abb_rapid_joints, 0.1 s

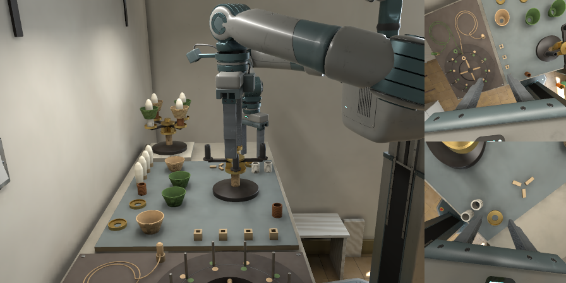R joints 94 55 -109 139 -101 78 -125, 405 -248 63, 0 0 -100, 50 -87 0, 76. L joints 105 49 -87 100 -78 102 -148, 595 299 295, 0 0 -100, -36 -93 0, 70. Torso joints 739. Base. Camera 761 1056 564, -15 -94 -31, -99 17 -3
T_ROB_R: MoveAbsJ [93.6,54.8,-109.3,139.1,-101.2,77.7,-124.7], vmax, fine, tool0;
T_ROB_R: g_MoveTo 75.8;
T_ROB_L: MoveAbsJ [105.1,48.8,-86.9,99.8,-77.6,102.2,-148.5], vmax, fine, tool0;
T_ROB_L: g_MoveTo 70.2;
Set_torso [739.2];
Set_base [0.0,0.0,0.0];

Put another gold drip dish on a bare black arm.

T_ROB_R: MoveAbsJ [92.2,54.9,-110.0,138.9,-103.1,77.2,-124.9], vmax, fine, tool0;
T_ROB_L: MoveAbsJ [105.1,48.8,-86.9,99.9,-77.6,102.2,-148.5], vmax, fine, tool0;
